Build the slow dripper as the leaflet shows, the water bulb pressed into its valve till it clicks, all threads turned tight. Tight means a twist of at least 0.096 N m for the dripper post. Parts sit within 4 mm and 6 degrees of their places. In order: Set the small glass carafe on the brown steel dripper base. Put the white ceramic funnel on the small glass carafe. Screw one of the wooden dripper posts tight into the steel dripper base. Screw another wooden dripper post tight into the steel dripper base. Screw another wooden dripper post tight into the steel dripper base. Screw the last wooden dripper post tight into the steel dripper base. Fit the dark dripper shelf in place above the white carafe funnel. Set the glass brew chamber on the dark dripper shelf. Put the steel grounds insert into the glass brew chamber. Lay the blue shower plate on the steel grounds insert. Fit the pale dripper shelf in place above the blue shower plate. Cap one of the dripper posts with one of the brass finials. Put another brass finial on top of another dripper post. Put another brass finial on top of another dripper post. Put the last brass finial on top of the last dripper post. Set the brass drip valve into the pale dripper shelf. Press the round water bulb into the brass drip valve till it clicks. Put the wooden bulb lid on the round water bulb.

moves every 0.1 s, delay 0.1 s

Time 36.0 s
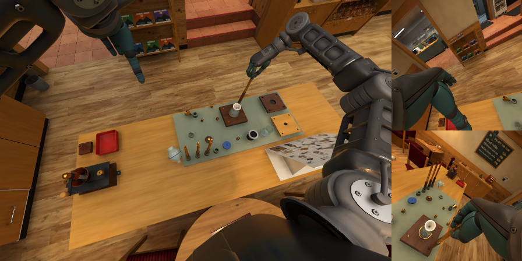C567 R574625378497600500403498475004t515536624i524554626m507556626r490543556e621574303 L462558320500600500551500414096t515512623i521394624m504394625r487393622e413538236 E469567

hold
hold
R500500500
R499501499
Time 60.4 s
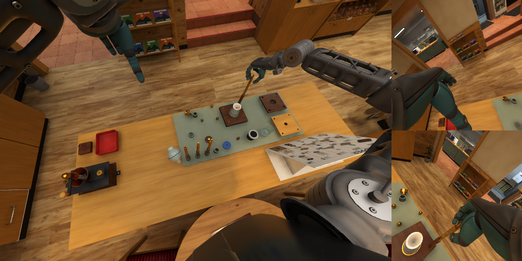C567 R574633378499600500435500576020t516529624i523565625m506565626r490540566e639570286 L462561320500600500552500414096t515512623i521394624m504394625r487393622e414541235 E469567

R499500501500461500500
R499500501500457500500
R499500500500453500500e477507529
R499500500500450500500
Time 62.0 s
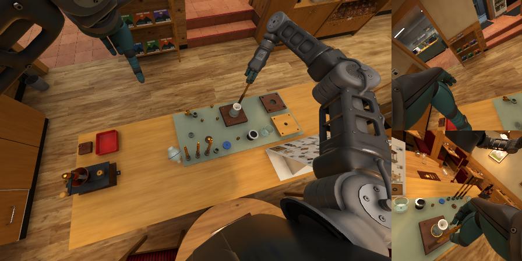C567 R574634379500600501440501420020t516529624i523565625m506564626r490540566e605577316 L462561320500600500552500414096t515512623i521394624m504394625r487393622e414541235 E469567

hold
Rt500504500i500495500m500494499
Rt500506500i500493500m500494500
Ri500493500m500495500
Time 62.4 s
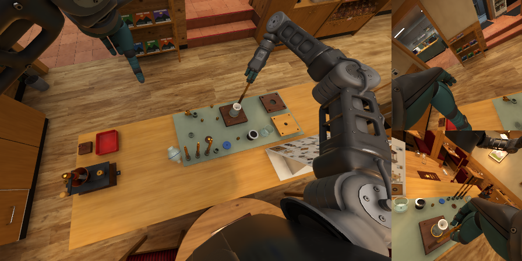C567 R574634379500600501440501420011t515533625i524560626m506557625r490540566e605577316 L462561320500600500552500414096t515512623i521394624m504394625r487393622e414541235 E469567

Rt500501500i500493500m500499500
Rt500503499i500497499m500498499
Rt501510497i499496498m499495498r500500499
Rt501516495i498495497m499493497r500500497
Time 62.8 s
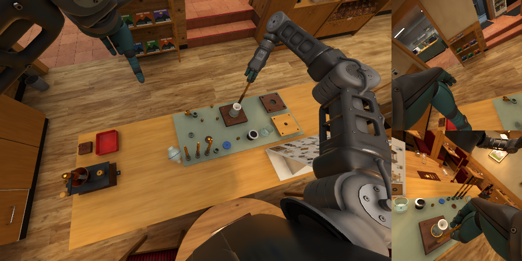C567 R574634379500600501440501420006t515534625i524555626m507556626r490540566e605577316 L462561320500600500552500414096t515512623i521394624m504394625r487393622e414541235 E469567

Rt501513496i499495498
Ri499495498r500500497
Rr500500497
R500500500500513500500
R500500500500533500500r500500497
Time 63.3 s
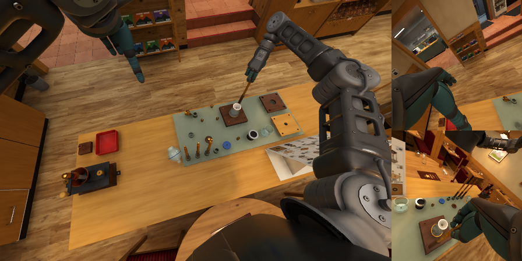C567 R574634379500600501440501420004t515536624i524555626m506555626r490540562e605577316 L462561320500600500552500414096t515512623i521394624m504394625r487393622e414541235 E469567

R501500499500547500500
R501500499500551500500t501512496i498494498r500501497
R501500499500552500500t502514496m500494497
R501500499500552500500t502515495i498493497m500493496r500501498
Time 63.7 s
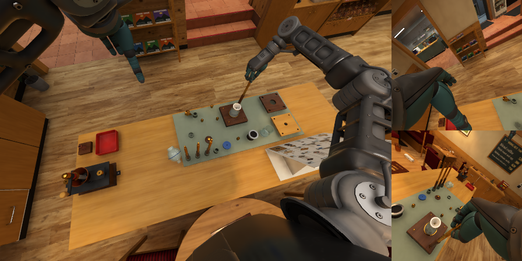C567 R574634379501600501406501467004t515536624i524555626m506554625r490541559e620577307 L462561320500600500552500414096t515512623i521394624m504394625r487393622e414541235 E469567

R501500499501550501500t502516494i498492497m500492496r500501498
R501501498501548501500
R501500498501545500500t502515495r500501499
R500500499500540500500
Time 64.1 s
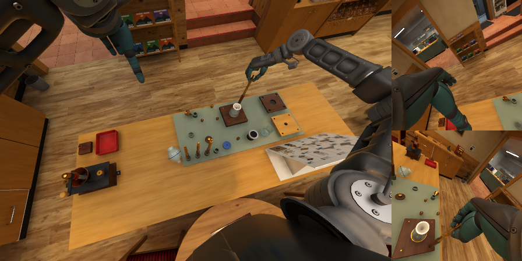C567 R574633379500600500408500539003t515537624i524555626m506555625r490542556e634572292 L462561320500600500552500414096t515512623i521394624m504394625r487393622e414541235 E469567

R500500499500537500500
R500500499500536500500
R500500498500536500500
R500500498500536500500
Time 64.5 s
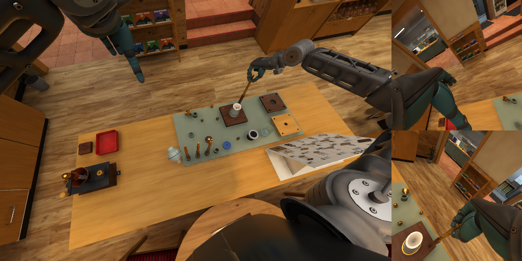C567 R574633379499600500442500582003t515537624i524555626m506555626r490543556e639570286 L462561320500600500552500414096t515512623i521394624m504394625r487393622e414541235 E469567

R500501499500538499500
R500501499500541499500
R500500499500545499500
R500500499500548499500
